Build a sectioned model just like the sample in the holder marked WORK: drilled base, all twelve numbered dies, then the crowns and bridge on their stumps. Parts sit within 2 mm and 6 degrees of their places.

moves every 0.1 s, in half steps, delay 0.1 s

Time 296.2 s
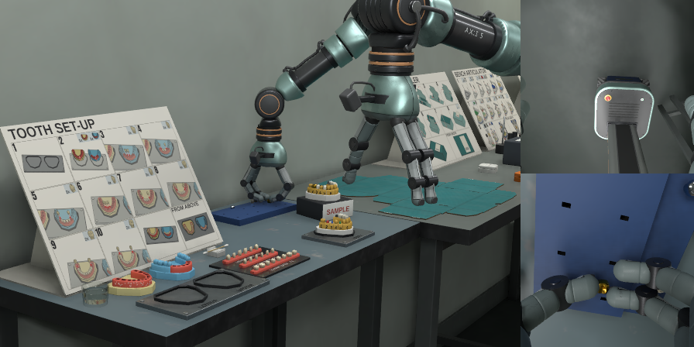C511 R506613748500600500408500540008t500485630i512513630m488506631e567503739 L543558536500600500444500583126t500575645i512426647m488426647e612512574

hold
Rm500497500
Rm500496497
hold
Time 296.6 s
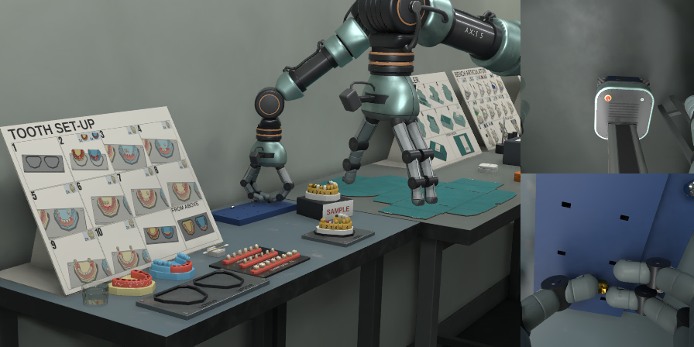C511 R506613748500600500408500540008t500485630i512513630m488506631e567503739 L543558536500600500444500583126t500575645i512426647m488426647e612512574

Rm500496497
hold
hold
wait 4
R502486499
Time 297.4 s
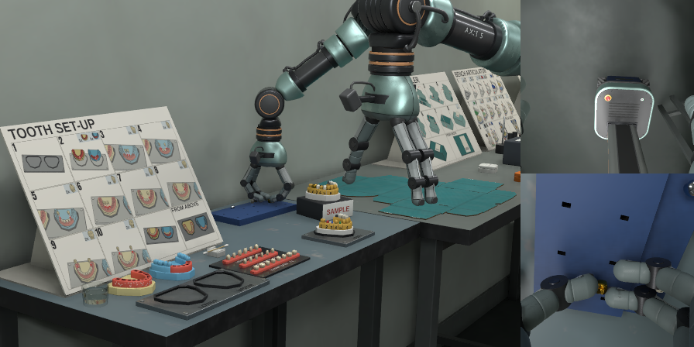C511 R506613748500600500408500540008t500484630i512513630m488505630e567503739 L543558536500600500444500583126t500575645i512426647m488426647e612512574

R503472497500498500500
R507456489500490500500
R516446475499480498500
R529450446499460496500
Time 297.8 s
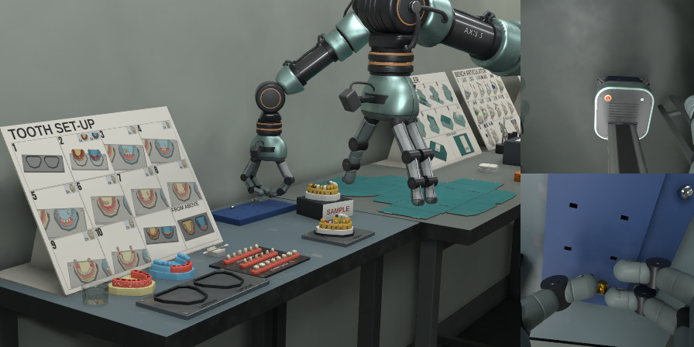C511 R507607746500600500406500535008t500484631i512513630m488505630e568495746 L543558536500600500444500583126t500575645i512426647m488426647e612512574

R543462420499440496500
R553474397499424496500
R559484384500414494500
R558488382500410494500
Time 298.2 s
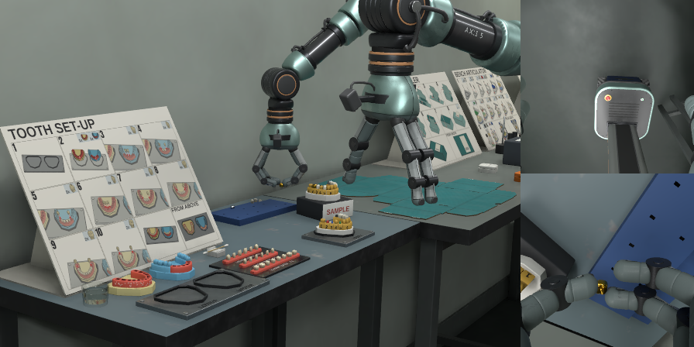C511 R516600728502600500401502489008t500484631i512513630m488505630e572492750 L543558536500600500444500583126t500575645i512426647m488426647e612512574

R559488379502408493500
R560488381502410495500
R557490385502414495500
R554494394504420494500
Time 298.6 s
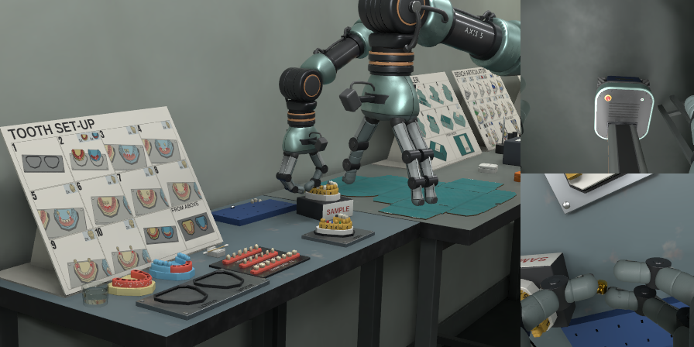C511 R528598703505600505429507430008t500484631i512513630m488505630e583506742 L543557536500600500444500583126t500575645i512426647m488426647e612512574

R550500405505428496500
R538514426503442497500
R530530444501456497500
R518534468502474499500
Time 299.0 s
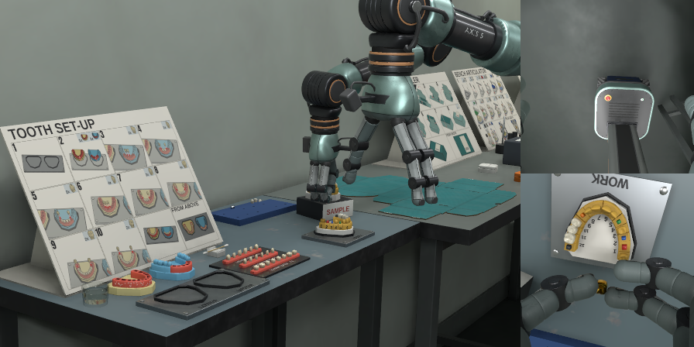C511 R537600685505599510470510405008t500484631i512513630m488505630e596519724 L543558536500600500444500583126t500575645i512426647m488426647e612512574

R510530488
R503518497500498500500
hold
hold
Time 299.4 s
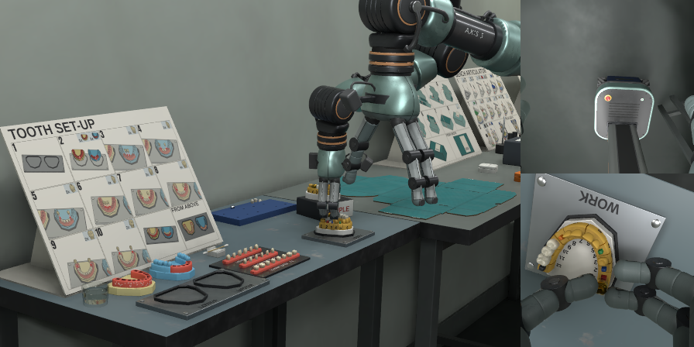C511 R539606682504599511478511403008t500484631i512513630m488505630e597522720 L543558536500600500444500583126t500575645i512426647m488426647e612512574

hold
hold
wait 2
R503500501
hold
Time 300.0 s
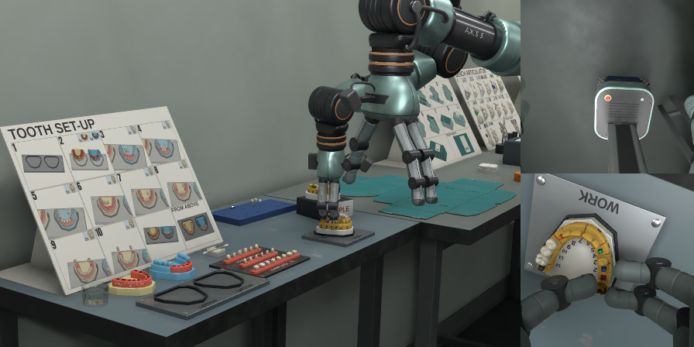C511 R539606682504599511477511403008t500484631i512513630m488505630e597522720 L543558536500600500444500583126t500575645i512426647m488426647e612512574

R503498501
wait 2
R500500500500500496500
R500502500503498490500
R500504500503498490500
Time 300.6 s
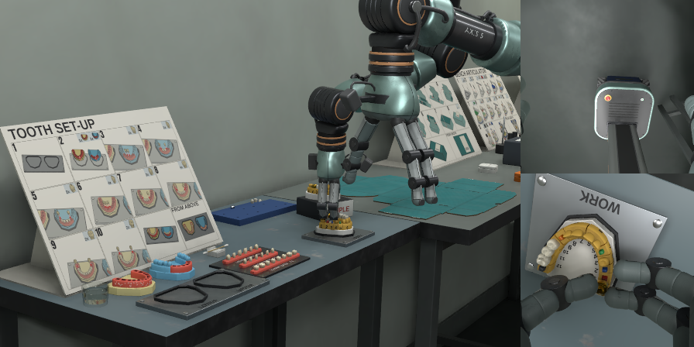C511 R539606682506599511478512403008t500484631i512513630m488505630e596522719 L543557536500600500444500583126t500575645i512426647m488426647e612512574

R502506499
R502506499
R502504499
R503504501
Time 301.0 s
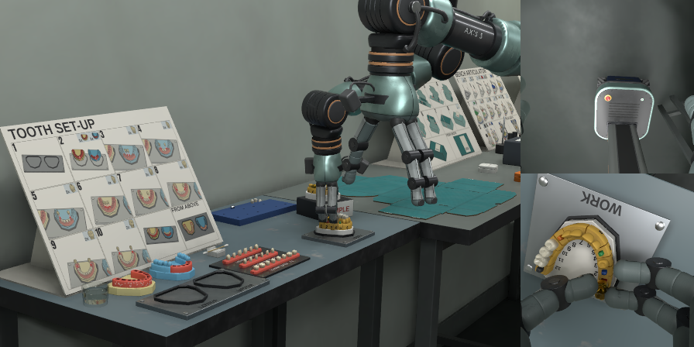C511 R538607682510599512479514403008t500484631i512513630m488505630e595523718 L543558536500600500444500583126t500575645i512426647m488426647e612512574

R503506501
hold
hold
hold
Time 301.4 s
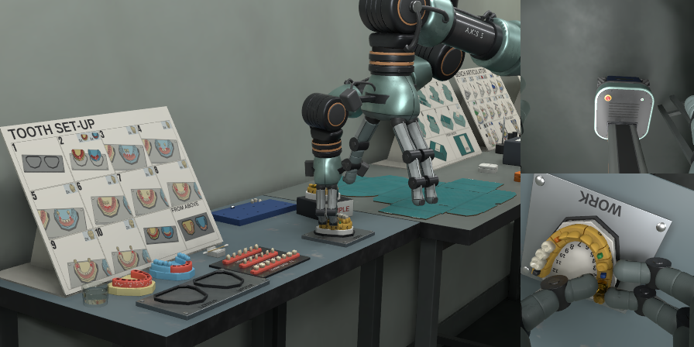C511 R539609682510599512479514403008t500484631i512513630m488505630e595523717 L543558536500600500444500583126t500575645i512426647m488426647e612512574

hold
R503498501
R503498503t500501500m500499500
Rt500499500m500501500
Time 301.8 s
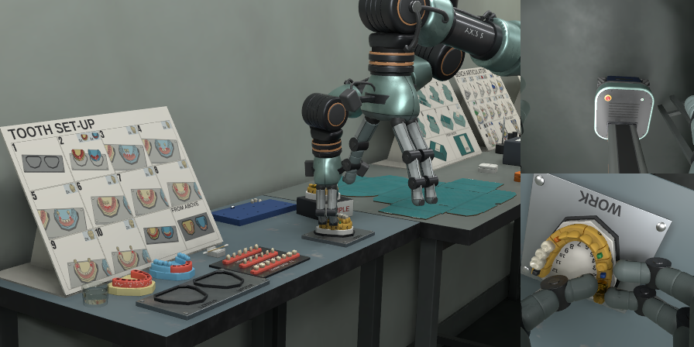C511 R539608682509599512479514403008t500484631i512513630m488505630e595523717 L543558536500600500444500583126t500575645i512426647m488426647e612512574

Rt500498500i500501500m500502500
Ri500499500
Rt500501500m500502500
Rt500503499i500499500m500506500
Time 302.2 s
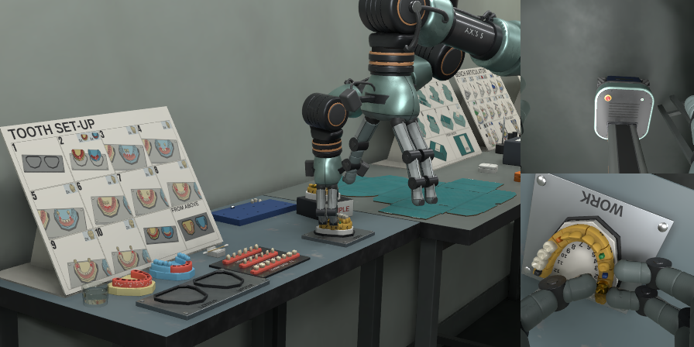C511 R539609683510599512479514403010t500483631i512513630m488507630e595523718 L543558536500600500444500583126t500575645i512426647m488426647e612512574

hold
R503494501t500502499
R503482501
R503468501
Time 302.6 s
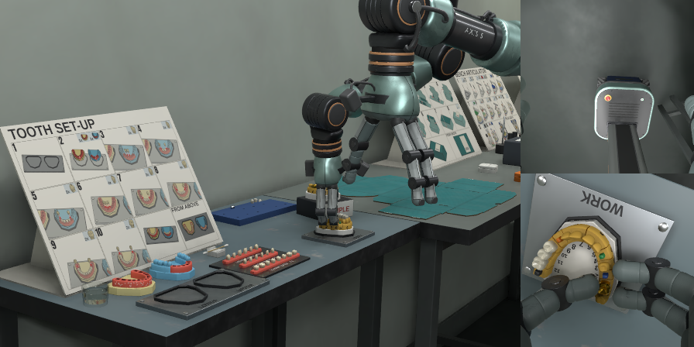C511 R539608683509599512479514403010t500485630i512512630m488512630e595522718 L543558536500600500444500583126t500575645i512426647m488426647e612512574

R502452499
R502446499
R503454501
R504466500
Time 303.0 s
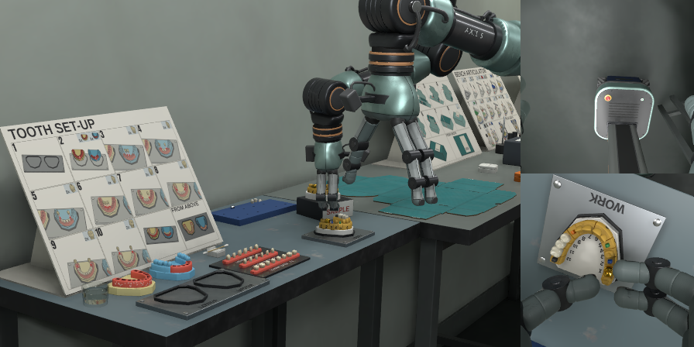C511 R539598683509599512479514403010t500486630i512512630m488512630e594520723 L543558536500600500444500583126t500575645i512426647m488426647e612512574

R503482501
R502494499
hold
hold
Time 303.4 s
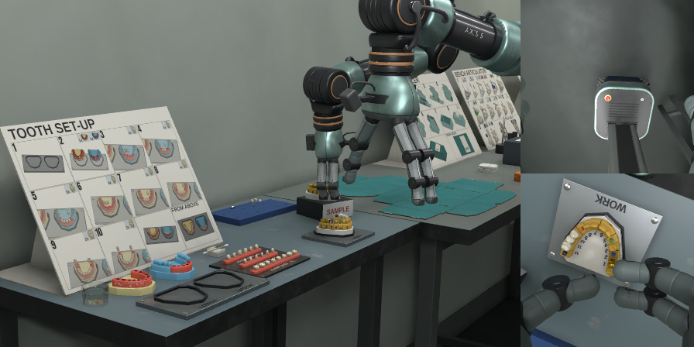C511 R539595683509599512479514403010t500486630i512512630m488512630e594519724 L543558536500600500444500583126t500575645i512426647m488426647e612512574

R502500499 L502500499
R502512499e500514500 L503512501e499512498
R502528499e500532500 L504528500e499530498
R504540499e500542500 L504540500e499542498
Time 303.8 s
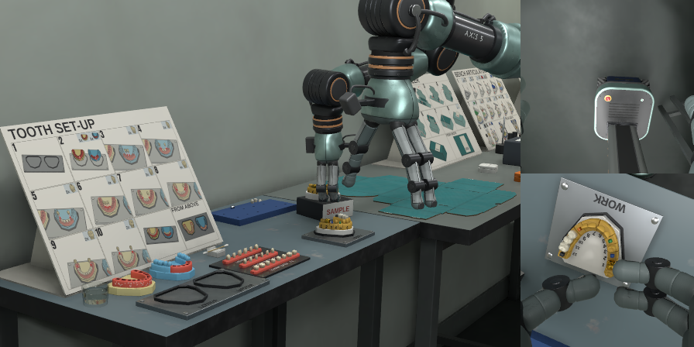C511 R539599683509599512479514403010t500486630i512512630m488512630e594522724 L543561536500600500444500583126t500575645i512426647m488426647e612515574

R502540499e500544500 L502540499e499542498
R503532501e501536502 L502532499e497534499
R503514501e499520503 L502516499e497518499
hold
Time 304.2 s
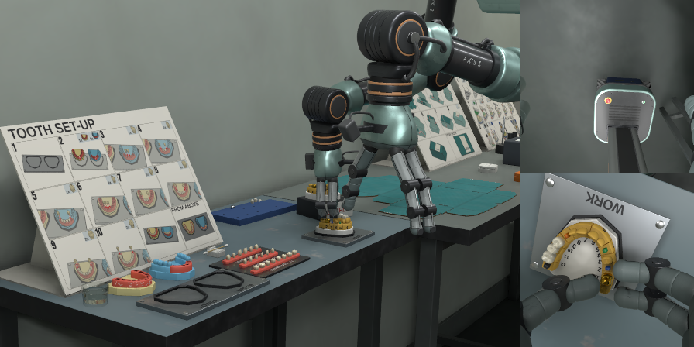C511 R539605683510599512479514403010t500486630i512512630m488512630e594530724 L543568536500600500444500583126t500575645i512426647m488426647e612522574

hold
L504498500
R502500499
hold
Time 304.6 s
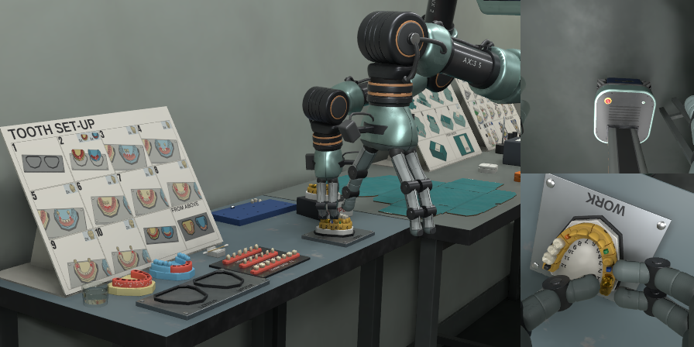C511 R539605683510599512479514403010t500486630i512512630m488512630e594530724 L543567536500600500444500583126t500575645i512426647m488426647e612522574

R500496500
R498492505
R487488516499502503500
R475486531
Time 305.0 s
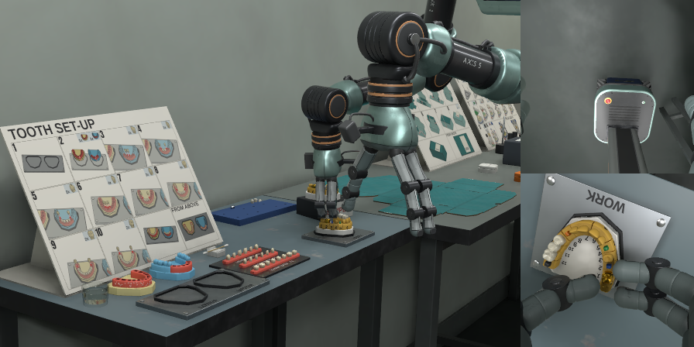C511 R537604684509599512478513403010t500486630i512512630m488512630e592528727 L543568535500600500444500583126t500575645i512426647m488426647e612522574

R461490544497502503500
R449498558
R433502572495502504500
R422504583493502505500
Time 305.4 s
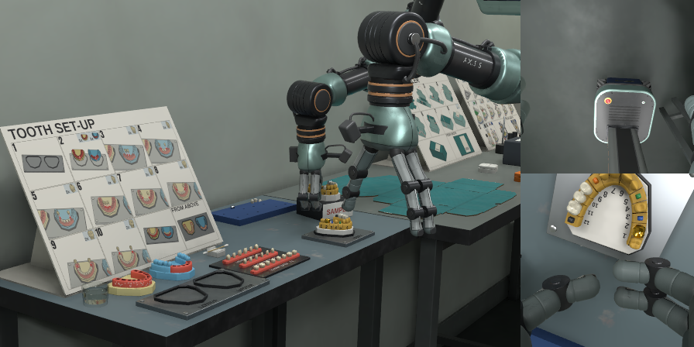C511 R526604696507599509477511403010t500486630i512512630m488512630e581520737 L543568536500600500444500583126t500575645i512426647m488426647e612522574

R416504589493502505500
R415504592493502505500
R414504594494502507500
R414504594496502506500
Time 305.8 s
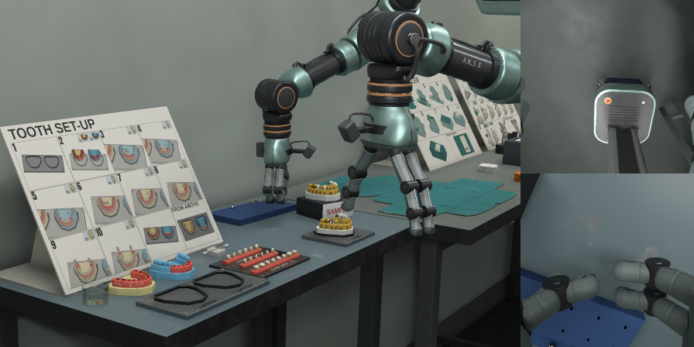C511 R508605715504600504475505403010t500486630i512512630m488512630e569509743 L543568536500600500444500583126t500575645i512426647m488426647e612522574

R418504588496504506500
R424504582496502506500
R435508571496502506500
R447510558
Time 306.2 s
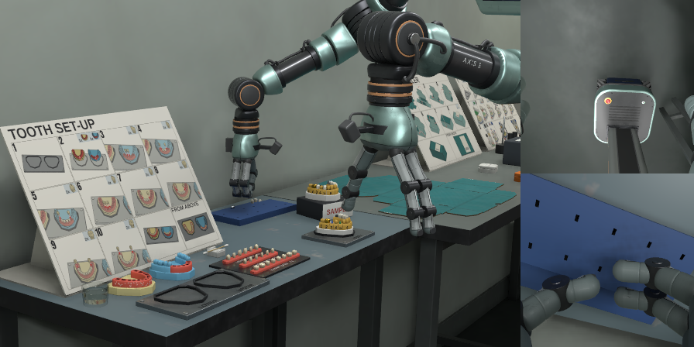C511 R491607733501600500473501404010t500486630i512512630m488512630e559509739 L543568536500600500444500583126t500575645i512426647m488426647e612522574

R466512540499502503500
R481514524
R493516511
R499516503
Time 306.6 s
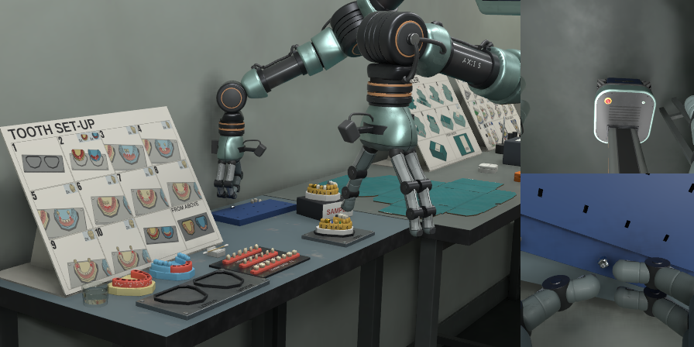C511 R485611739500600499472499404010t500486630i512512630m488512630e554512732 L543568536500600500444500583126t500575645i512426647m488426647e612522574

R503510501
hold
hold
hold
hold
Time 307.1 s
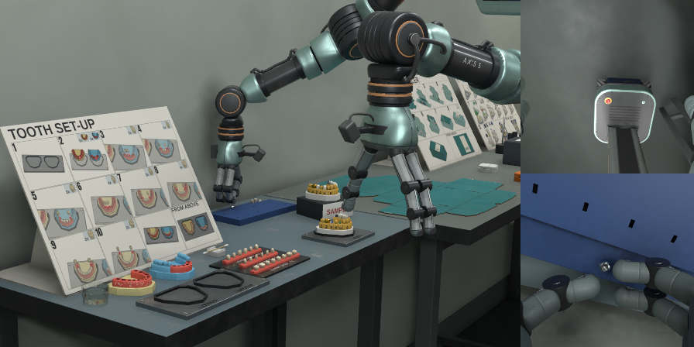C511 R485612739500600500472500404010t500486630i512512630m488512630e553513730 L543568536500600500444500583126t500575645i512426647m488426647e612522574

hold
R504496499
hold
R504496499
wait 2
R502502499
R502510499
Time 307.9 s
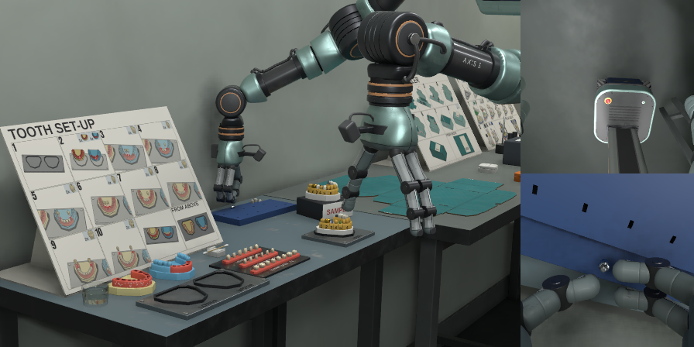C511 R485612739500600500472500404010t500486630i512512630m488512630e553513730 L543568536500600500444500583126t500575645i512426647m488426647e612522574

R504512499
R504508499
R504504499
R504502499
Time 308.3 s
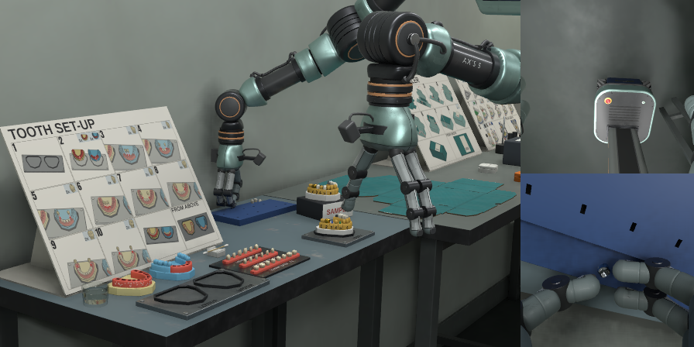C511 R485615739500600500472500404010t500486630i512512630m488512630e552514727 L543568536500600500444500583126t500575645i512426647m488426647e612522574

R502500499
R502498499
hold
hold
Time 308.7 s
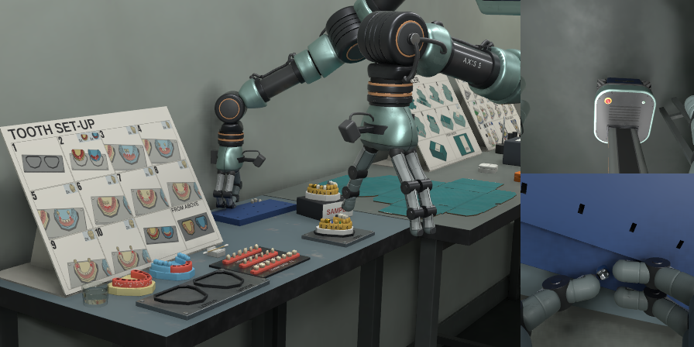C511 R485615739500600500472500404009t500486630i512512631m488512630e551514726 L543568536500600500444500583126t500575645i512426647m488426647e612522574

Ri500498501
hold
Ri500497501
Ri500497500
Ri500497499
Ri500496499
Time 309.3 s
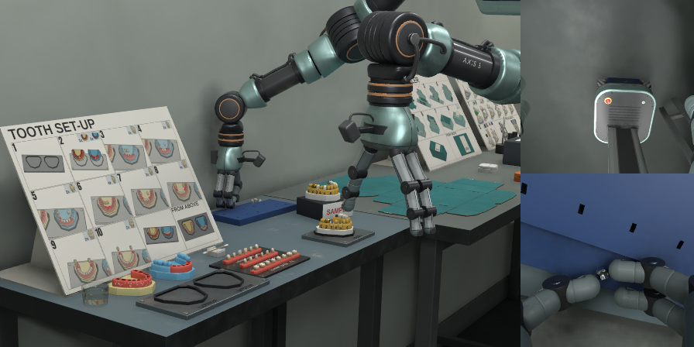C511 R485615739500600500472500404008t500486630i512509631m488512630e551514726 L543568536500600500444500583126t500575645i512426647m488426647e612522574

Ri500496499
hold
Ri500496498
hold
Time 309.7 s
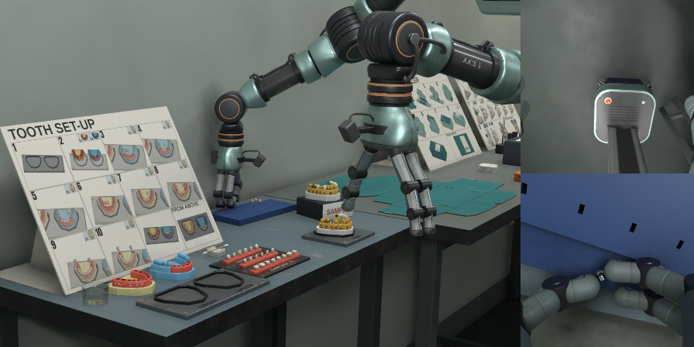C511 R485615739500600500472500404007t500485630i512506631m488512630e551514727 L543568536500600500444500583126t500575645i512426647m488426647e612522574

hold
R504484500t500502499
R504472500i500498499
R504468500501502502500
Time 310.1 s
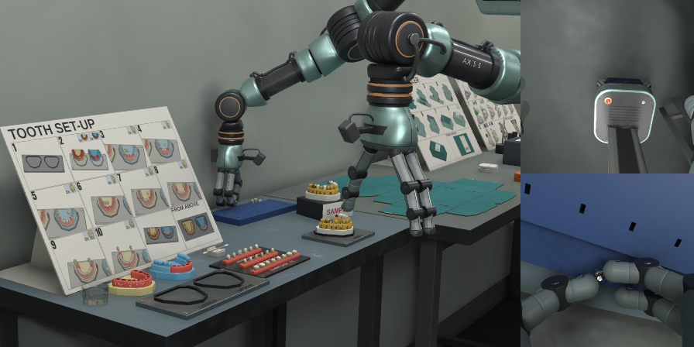C511 R485613739500600500472500404007t500485630i512505630m488512630e553513730 L543568536500600500444500583126t500575645i512426647m488426647e612522574

R507470497
R522472485500508500500
R540474470500516500500
R563478453498526501500
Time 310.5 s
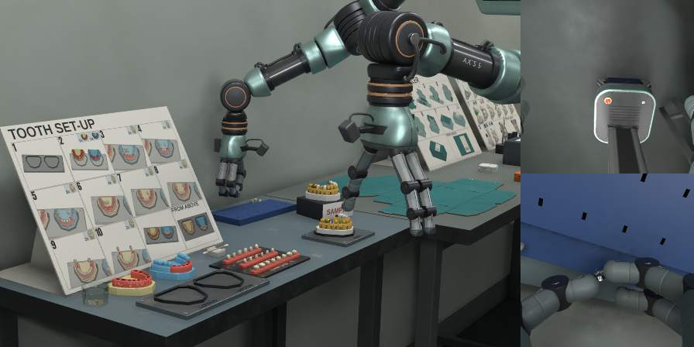C511 R489607736499600501466501406007t500485630i512505630m488512630e559509738 L543568536500600500444500583126t500575645i512426647m488426647e612522574

R585482441498534501500
R601484428497540499500
R606486424497542499500
R607488421499542498500
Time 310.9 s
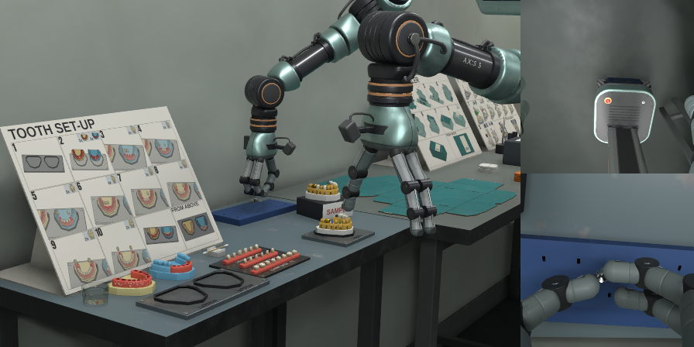C511 R508604722499600500442500419007t500485630i512505630m488512630e568500750 L543567536500600500444500583126t500575645i512426647m488426647e612522574

R605490422499544498500
R599490427497542499500
R592490433497538499500
R580494445500532500500
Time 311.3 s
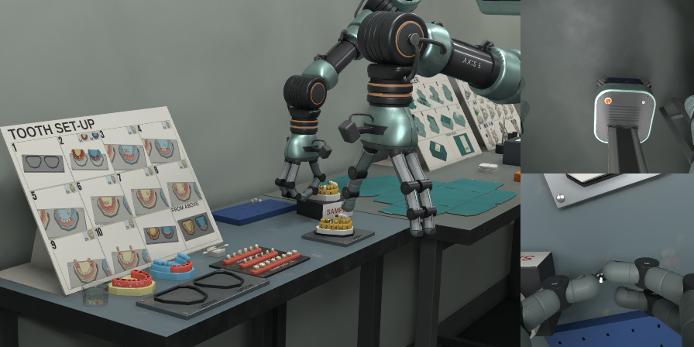C511 R529603706500600500421500439007t500485630i512505630m488512630e577500753 L543568536500600500444500583126t500575645i512426647m488426647e612522574

R568498453500528500500
R552506463499522498500
R539510473499516498500
R522512483
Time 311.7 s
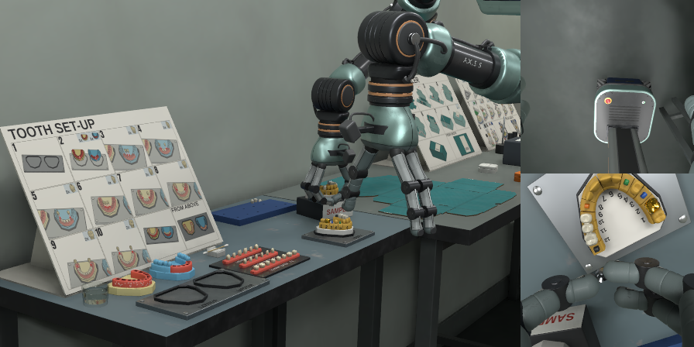C511 R540604698500600500412500453007t500485630i512505630m488512630e588507750 L543568536500600500444500583126t500575645i512426647m488426647e612522574

R510510492
R504506499
hold
hold
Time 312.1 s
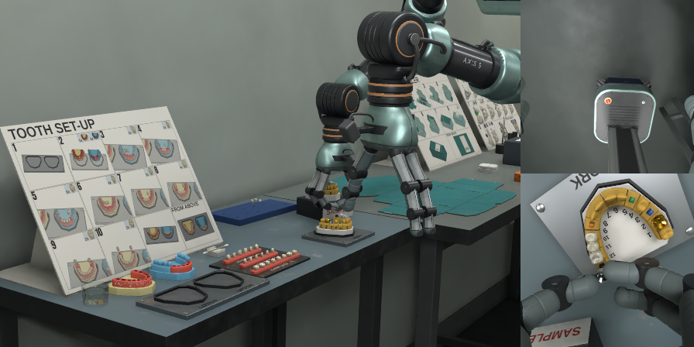C511 R542605697501600500411500454007t500485630i512505630m488512630e590510748 L543568536500600500444500583126t500575645i512426647m488426647e612522574

hold
hold
R502500499511504500500
R503502497519506499500
R504504494516504498500
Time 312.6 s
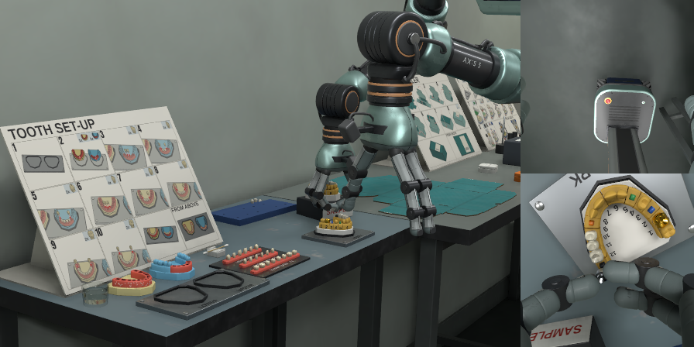C511 R542606697501600506410504456006t500486630i512505630m488512630e593514744 L543568536500600500444500583126t500575645i512426647m488426647e612522574

R503504497
R502504499
R503506501
R503506501
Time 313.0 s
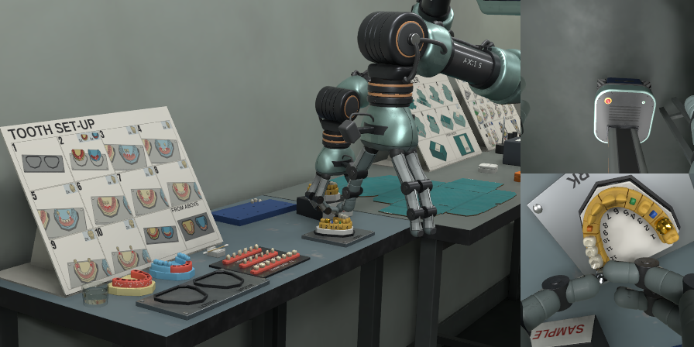C511 R542607697502600510410506457006t500486630i512505630m488512630e594517741 L543568536500600500444500583126t500575645i512426647m488426647e612522574

R503506501
R502502499
hold
hold
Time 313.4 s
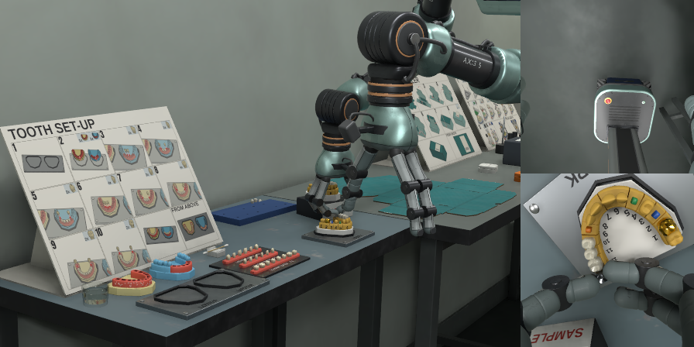C511 R542608697502600510410506457006t500486630i512505630m488512630e595518741 L543568536500600500444500583126t500575645i512426647m488426647e612522574

hold
hold
R504498500
R507498502t500501500i500499500
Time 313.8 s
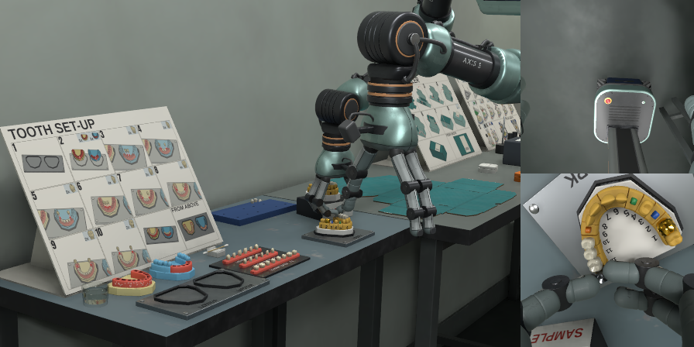C511 R542608697502600509410506457006t500486630i512505630m488512630e595518741 L543568536500600500444500583126t500575645i512426647m488426647e612522574

Rt500499500i500501500m500501500
Rt500498500i500502500
Rm500499500
Rt500501500i500506500m500499500
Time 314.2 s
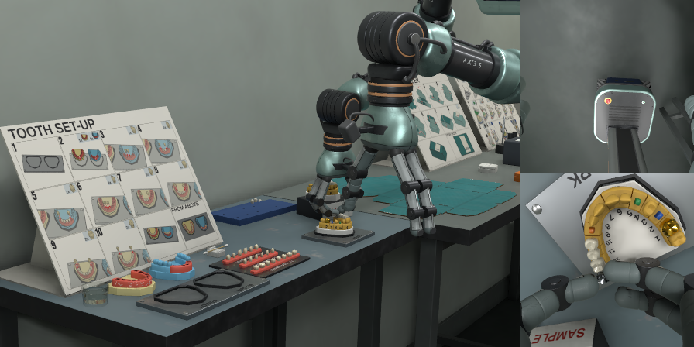C511 R542608697502600509410506457009t500484630i512507630m488513630e595517741 L543568536500600500444500583126t500575645i512426647m488426647e612522574

Ri500506500
hold
hold
R502500499
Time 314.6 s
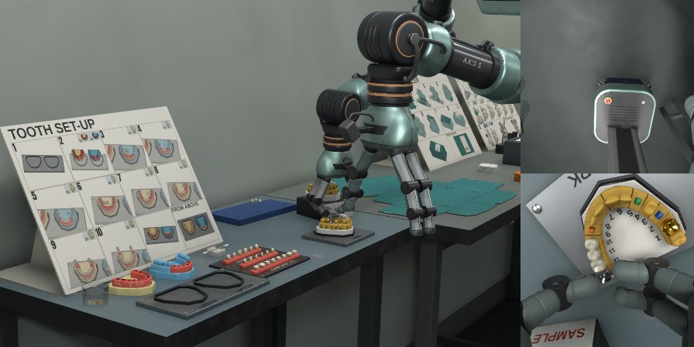C511 R542608697502600510410506457009t500486630i512512630m488512630e595517741 L543568536500600500444500583126t500575645i512426647m488426647e612522574

hold
hold
hold
R503482501
R501468502
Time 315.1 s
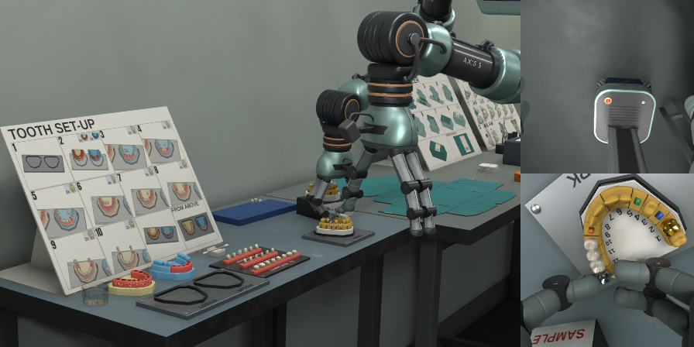C511 R542608697502600509410506457010t500486630i512513630m488512630e594517741 L543568536500600500444500583126t500575645i512426647m488426647e612522574

R492458514500496500500
R482458526498488501500
R463466550498476501500
R446480572496466500500
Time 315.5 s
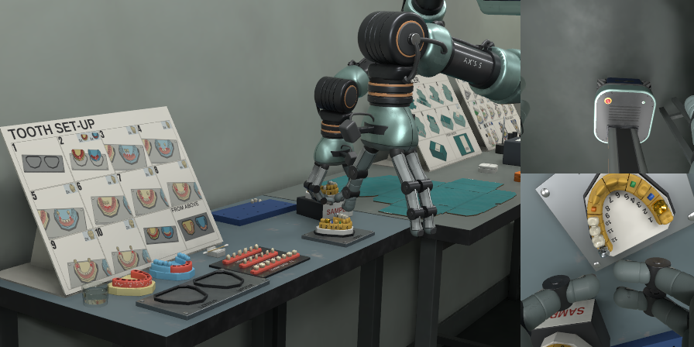C511 R539600701501600509413505451010t500486630i512513630m488512630e583504752 L543568536500600500444500583126t500575645i512426647m488426647e612522574

R432494587496460500500
R423502597496454500500
R420504600496452500500
R423502597496454500500
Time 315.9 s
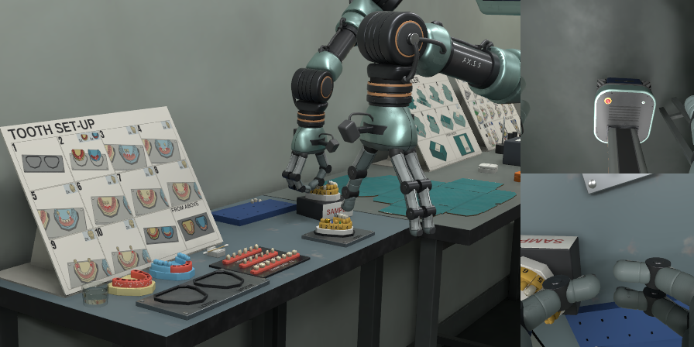C511 R524600721499600506432504427010t500486630i512513630m488512630e565485756 L543568536500600500444500583126t500575645i512426647m488426647e612522574

R427502596496456500500
R430502592496456500500
R431506590497458499500
R437512583497460499500
